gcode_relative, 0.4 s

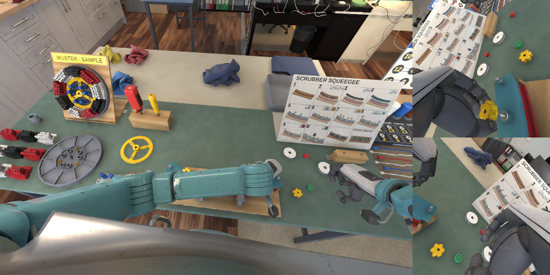R 321 -350 174, 0 0 -100, 99 17 0, 13, tips 17 27 106, 17 67 108, 7 44 74. L 350 -149 118, 13 9 -99, -72 70 -3, 19, tips 15 -29 125, 25 -65 126, 6 -61 124. Base. Camera 97 10 682, 57 8 -82, 14 -99 0

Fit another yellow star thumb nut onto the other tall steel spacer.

T1 G91 G1 X0.0 Y0.0 Z0.0 A0.0 B0.0 C0.0 S13.4
T2 G91 G1 X1.5 Y-1.6 Z-7.2 A1.6 B-4.1 C-0.1 S4.4
